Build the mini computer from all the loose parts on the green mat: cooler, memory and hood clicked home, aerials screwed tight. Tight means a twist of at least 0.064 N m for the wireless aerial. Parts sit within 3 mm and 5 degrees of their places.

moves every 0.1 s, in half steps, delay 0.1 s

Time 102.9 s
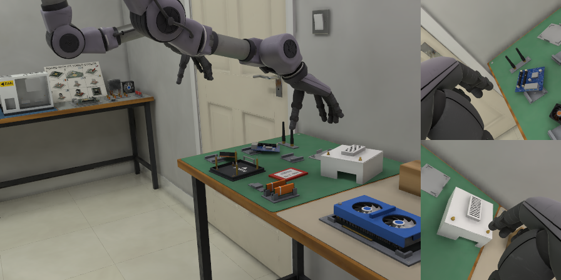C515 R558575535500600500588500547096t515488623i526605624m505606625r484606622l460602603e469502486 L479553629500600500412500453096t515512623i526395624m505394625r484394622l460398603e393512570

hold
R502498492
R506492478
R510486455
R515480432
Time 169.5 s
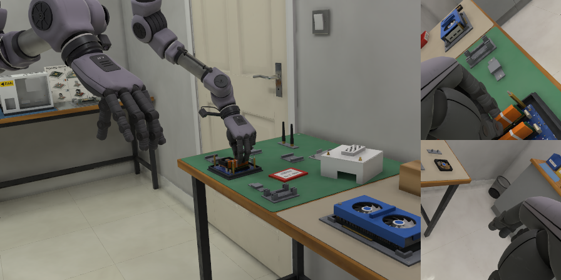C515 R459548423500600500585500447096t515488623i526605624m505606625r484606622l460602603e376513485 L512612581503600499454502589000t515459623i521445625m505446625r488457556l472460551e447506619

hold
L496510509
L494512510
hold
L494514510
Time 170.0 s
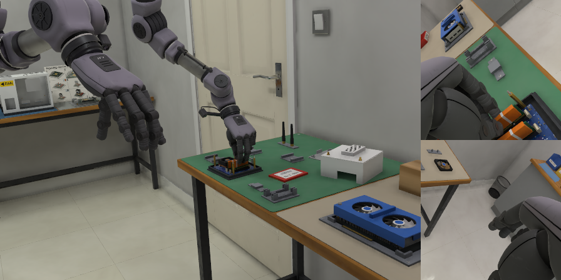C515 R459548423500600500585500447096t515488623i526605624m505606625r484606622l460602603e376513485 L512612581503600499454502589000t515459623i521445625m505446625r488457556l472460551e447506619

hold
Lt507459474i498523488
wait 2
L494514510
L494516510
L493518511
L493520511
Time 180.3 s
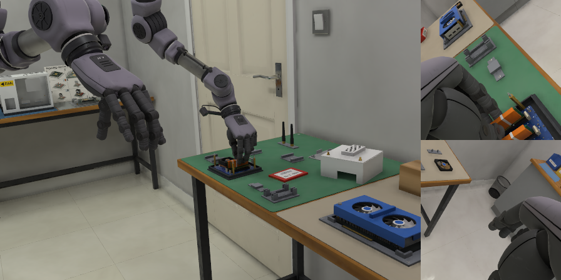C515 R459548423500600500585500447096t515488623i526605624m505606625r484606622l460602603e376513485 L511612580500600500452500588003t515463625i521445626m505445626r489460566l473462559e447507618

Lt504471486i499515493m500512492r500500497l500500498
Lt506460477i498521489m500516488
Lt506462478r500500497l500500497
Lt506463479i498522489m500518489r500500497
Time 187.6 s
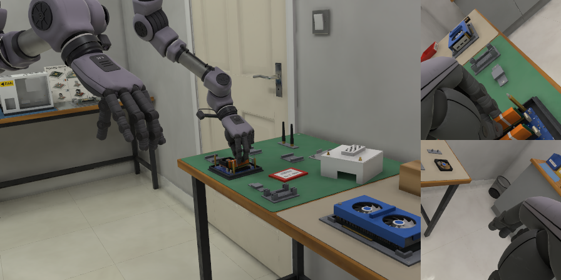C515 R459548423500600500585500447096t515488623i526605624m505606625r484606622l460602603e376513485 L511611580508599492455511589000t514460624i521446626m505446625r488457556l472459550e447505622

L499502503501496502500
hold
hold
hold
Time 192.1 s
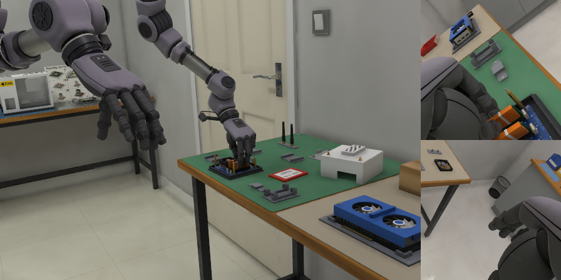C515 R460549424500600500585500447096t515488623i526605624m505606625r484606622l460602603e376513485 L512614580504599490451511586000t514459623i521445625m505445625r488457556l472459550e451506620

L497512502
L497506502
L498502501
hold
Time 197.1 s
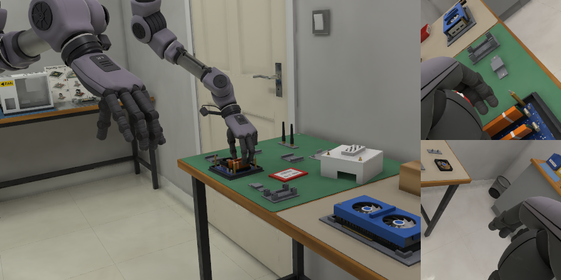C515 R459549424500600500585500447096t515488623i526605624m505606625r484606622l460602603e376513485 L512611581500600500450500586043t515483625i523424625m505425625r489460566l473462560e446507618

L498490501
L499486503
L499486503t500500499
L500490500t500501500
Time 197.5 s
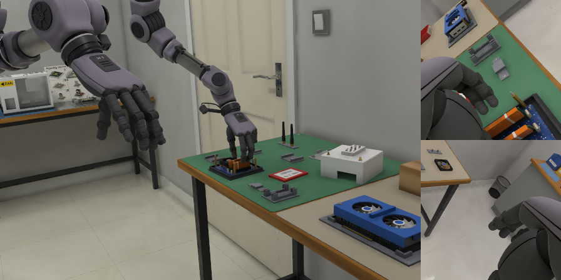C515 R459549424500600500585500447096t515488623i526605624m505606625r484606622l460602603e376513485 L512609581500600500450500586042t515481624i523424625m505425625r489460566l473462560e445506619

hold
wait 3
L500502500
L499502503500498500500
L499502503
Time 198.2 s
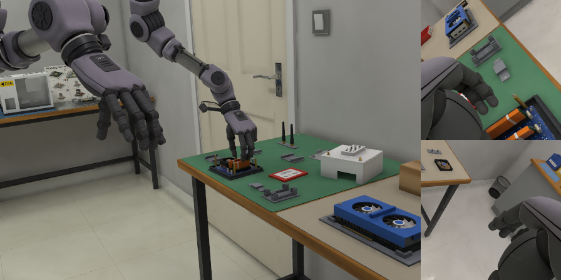C515 R459548423500600500585500447096t515488623i526605624m505606625r484606622l460602603e376513485 L512609581500600500450500586043t515482624i523424625m505425625r489460566l473462560e445505620

hold
L500502500
hold
hold
L500504500498498501500
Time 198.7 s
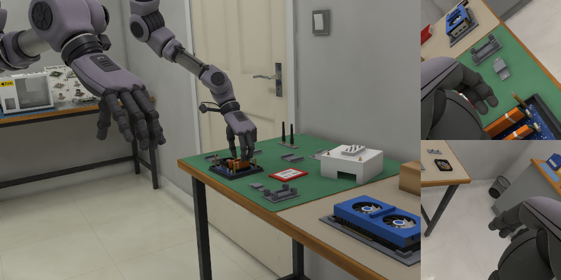C515 R459548423500600500585500447096t515488623i526605624m505606625r484606622l460602603e376513485 L512609581500600500449500586043t515482624i523424625m505425625r489460566l473462560e445505620

L500508500
L502512499
L502512496
L503508494
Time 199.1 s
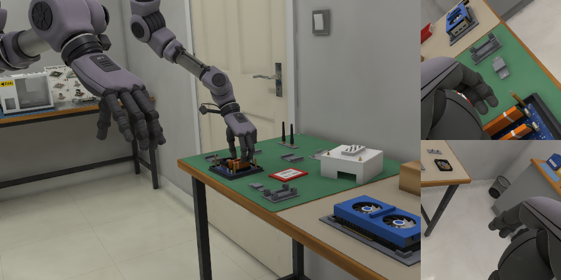C515 R459549424500600500585500447096t515488623i526605624m505606625r484606622l460602603e376513485 L512611581500600500448500585043t515482624i523424625m505425625r489460566l473462560e446506619

L503502494
L503500494
hold
Lt500498500
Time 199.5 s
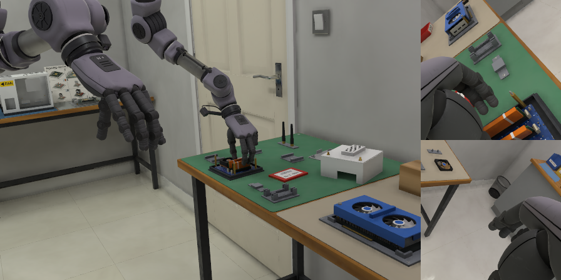C515 R459549424500600500585500447096t515488623i526605624m505606625r484606622l460602603e376513485 L512612580500600500448500586044t515483625i523424625m505425625r489460566l473462560e446507618

L501500497
Lt500497499
L500500500
L500496500
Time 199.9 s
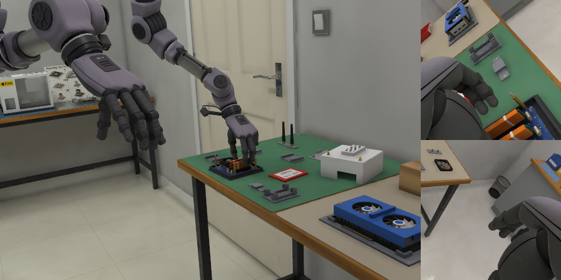C515 R459549424500600500585500447096t515488623i526605624m505606625r484606622l460602603e376513485 L513612580500600500448500586043t515482624i523424625m505425625r489460566l473462560e446507617

L501490502t500498500
L498486501
L498484501t500500501
hold
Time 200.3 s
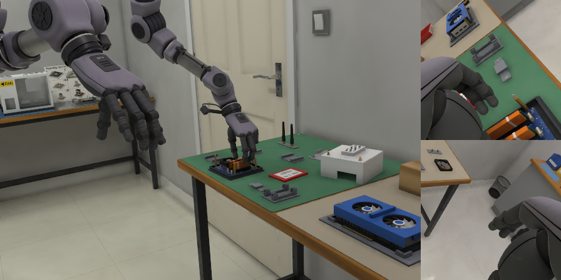C515 R459548423500600500585500447096t515488623i526605624m505606625r484606622l460602603e376513485 L513610580500600500448500586041t515480624i523424625m505425625r489460566l473462560e445506619

Lt500501500
L500500500
hold
L500498500
L500492500
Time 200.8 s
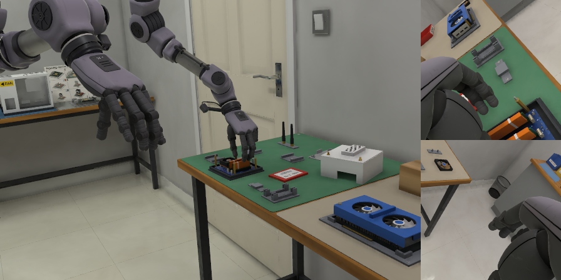C515 R459548423500600500585500447096t515488623i526605624m505606625r484606622l460602603e376513485 L513608580500600500448500586042t515481624i523424625m505425625r489460566l473462560e445506619

L500484500
L501474502
L501466502
L500472500
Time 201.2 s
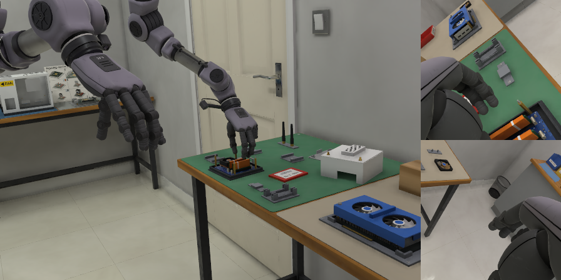C515 R459548423500600500585500447096t515488623i526605624m505606625r484606622l460602603e376513485 L513605580500600500448500586042t515481624i523424625m505425625r489460566l473462560e443505621

L497480499
hold
hold
hold
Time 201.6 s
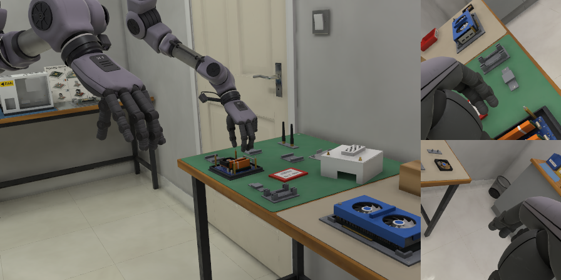C515 R459549423500600500585500447096t515488623i526605624m505606625r484606622l460602603e376513485 L512600580500600500448500586042t515481624i523424625m505425625r489460566l473462560e442503624

hold
B500503498
B502512493
B505524486
B508536479
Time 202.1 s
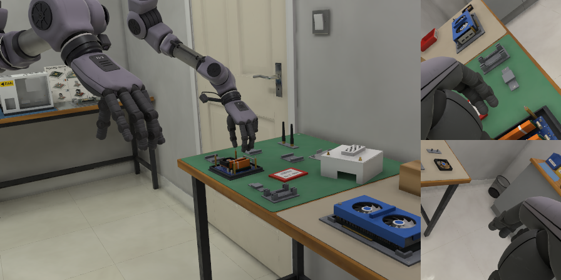C515 R459548424500600500584500446096t515488623i526605624m505606625r484606622l460602603e377513487 L513601580500600499449500586042t515481624i523424625m505425625r489460566l473462560e444503625

L504498502 B511547473
B512555468
B513560465
B514563464
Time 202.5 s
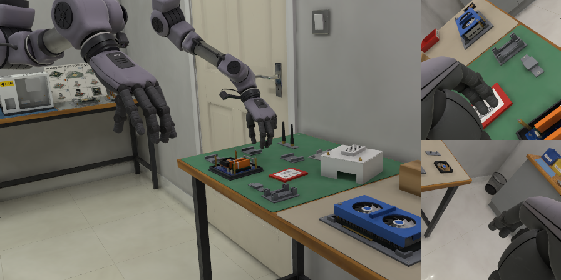C515 R465548435500600500580500440096t515488623i526605624m505606625r484606622l460602603e386513503 L531601586500600500456500590042t515481624i523424625m505425625r489460566l473462560e464503636

B514561465
B513557466
B512550470
B509542475
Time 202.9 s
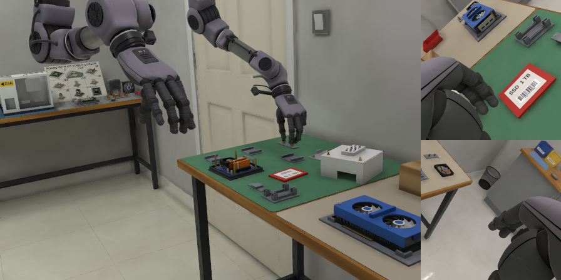C515 R473549449500600500573500432096t515488623i526605624m505606625r484606622l460602603e402513526 L555600593500600500465500594042t515481624i523424625m505425625r489460566l473462560e494503649

B507533481
B504520489
hold
hold
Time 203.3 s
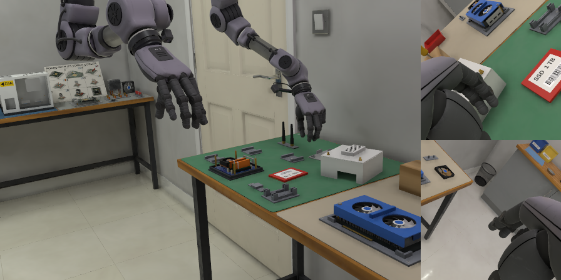C515 R478549457500600500569500427096t515488623i526605624m505606625r484606622l460602603e412513537 L568600595500600500471500596042t515481624i523424625m505425625r489460566l473462560e511503655

hold
hold
hold
hold
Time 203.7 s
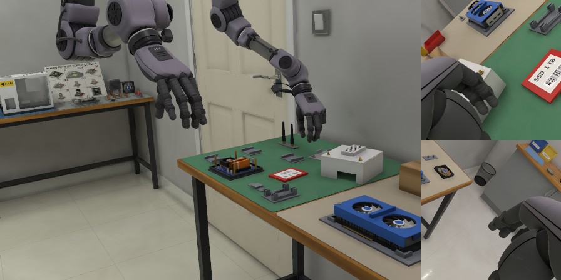C515 R478549456500600500569500427096t515488623i526605624m505606625r484606622l460602603e412513537 L568600595500600500471500596042t515481624i523424625m505425625r489460566l473462560e510503655

L511504509500494500500t500503500i500498500m500498500
L528512520500486500500t500506500i501494500m500494500
L549522533500476500500t500509500i501491500m500491500
L566528545500470500500t500511500i501490500m500489500
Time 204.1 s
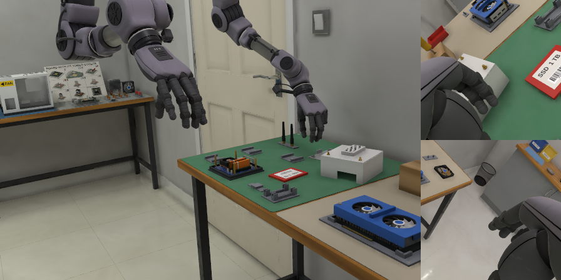C515 R478549456500600500569500427096t515488623i526605624m505606625r484606622l460602603e412513537 L571602597500600500466500594047t515484624i523422625m505422625r489460566l473462560e512503655

L573532552501466499500t500512500i501489500m500489500
L571532554501466499500t500512500i501489500m500489500
L553526538501474499500t500512500i501489500m500489500
L536518526501482499500t500511500i501491501m500489500
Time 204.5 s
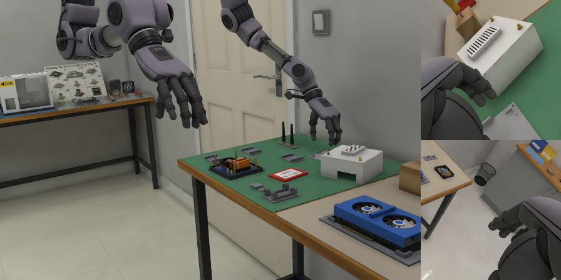C515 R478549456500600500569500427096t515488623i526605624m505606625r484606622l460602603e412513537 L585608607500600500445500584074t515497624i525408625m505409625r489460566l473462560e521504653

L517510512500490500500t500511499i501492500m500489500
Li501493499m500492500
hold
hold
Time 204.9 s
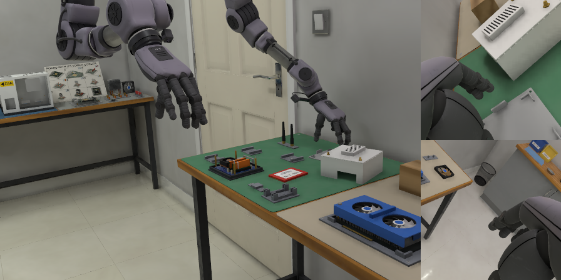C515 R478549456500600500569500427096t515488623i526605624m505606625r484606622l460602603e412513537 L590611611500600500438500578096t515511623i526398625m505395626r489460566l473462560e524504651

hold
hold
L499508499
L497520500503502500500
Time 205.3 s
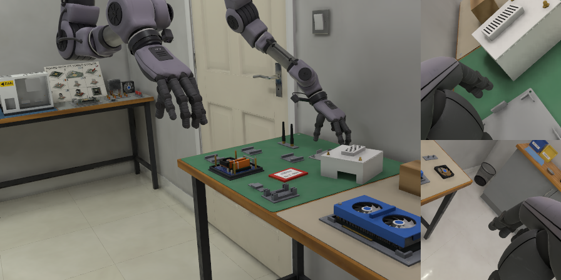C515 R478549456500600500569500427096t515488623i526605624m505606625r484606622l460602603e412513537 L590611611500600500438500578096t515512623i526394624m505394625r489460566l473462560e524504651

L499536501
L500546500t500494502i500502501m500501500
L501538499t500490501i500505501m500505500
L500522500t500492501
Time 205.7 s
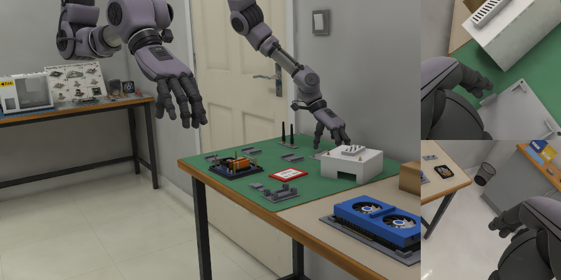C515 R478548456500600500569500427096t515488623i526605624m505606625r484606622l460602603e412513537 L590619610500600501438499579096t515510624i526395625m505394625r489460566l473462560e528506645

Lt500495500i500505500m500505500
L500504500t500503500i500501500m500505500
Lm500505500
Lm500506500
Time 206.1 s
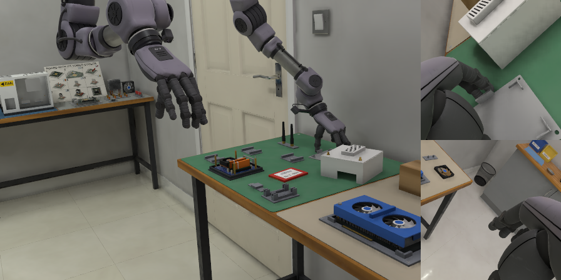C515 R478548456500600500569500427096t515488623i526605624m505606625r484606622l460602603e412513537 L590621610500600501438500579092t514506624i525399625m505399625r489460566l473462560e530507642

hold
Lm500506500
Lt501495501i500503501m500504501
Lt501483503i499509502m500509501r500500498l500500498
Lt501471502i499514502m500514500r500500497
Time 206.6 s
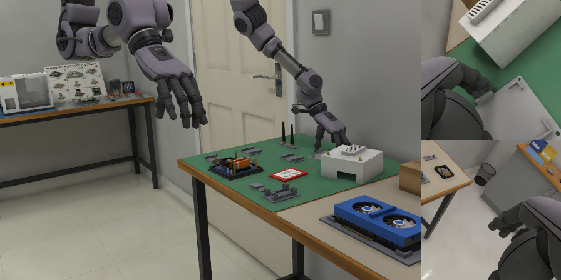C515 R478548456500600500569500427096t515488623i526605624m505606625r484606622l460602603e412513537 L590621610500600501438500579092t515507624i525400625m505401625r489460566l473462560e530507642

Lt501469502i499515502m500517500l500500497
L499500501i499516502m500518500r500500497
L499494501i499516502r500500497l500500498
L497484500i499516502l500500498
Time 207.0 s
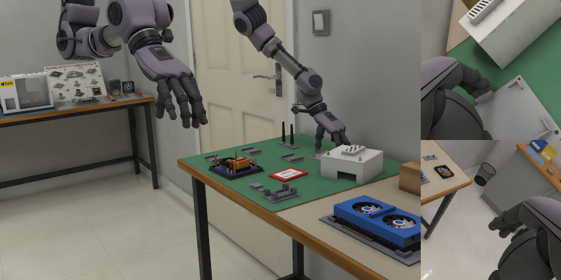C515 R478549456500600500569500427096t515488623i526605624m505606625r484606622l460602603e412513537 L590621610500600501438500579087t514503625i525401626m505401625r489460562l473462557e530507642

L489468497500506500500i499515502r500500497l500500498
L475458491500516500500
L451456486500530500500r500499497l500499498
L428458480499544499500
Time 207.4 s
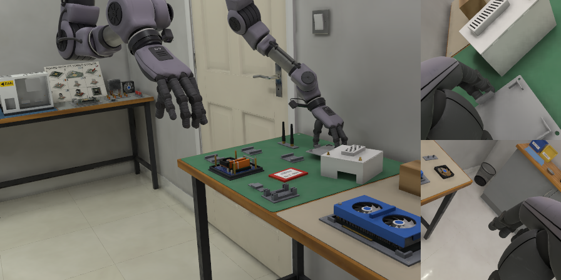C515 R478548456500600500569500427096t515488623i526605624m505606625r484606622l460602603e412513537 L587615610500600501443499582087t514504625i525402626m505402625r489460559l473462554e524505648

L407464476499556499500
L393468470499564501500m500516499r500499499l500499498
L386472465499570501500
L385476467499570501500
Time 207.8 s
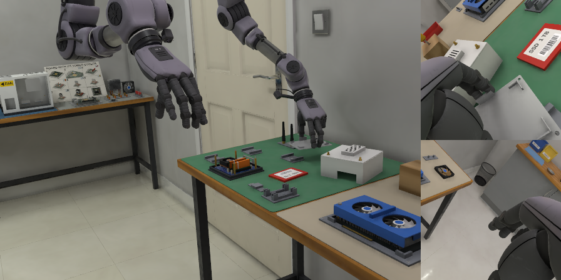C515 R478549456500600500569500427096t515488623i526605624m505606625r484606622l460602603e412513537 L568607605501600501478499598087t514504625i525402626m505402625r488459557l473461553e515501658

L380480465499572501500
L380486465499572501500
L383492465499570501500
L383496465499570501500
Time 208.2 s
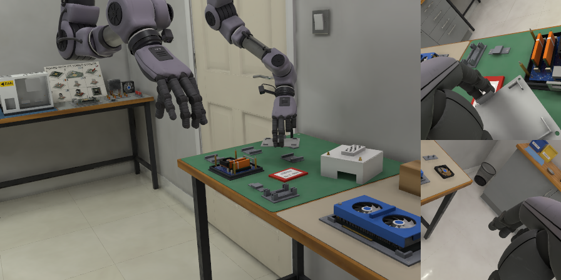C515 R478549456500600500569500427096t515488623i526605624m505606625r484606622l460602603e412513537 L543602598501600501530499595087t514504625i525402626m505402625r488458556l472461551e504501657

L383500465499572501500
L389506465501568501500
L407510470501556501500
L427512476499544501500
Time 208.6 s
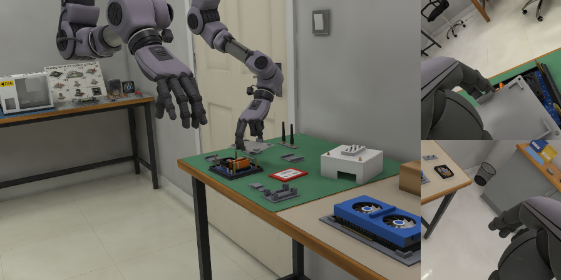C515 R478549456500600500569500427096t515488623i526605624m505606625r484606622l460602603e412513537 L519602592502600500572499569087t514504625i525402626m505402625r488458556l472461551e488505644

L454514486499528501500
L478512491501514501500
hold
L499502499
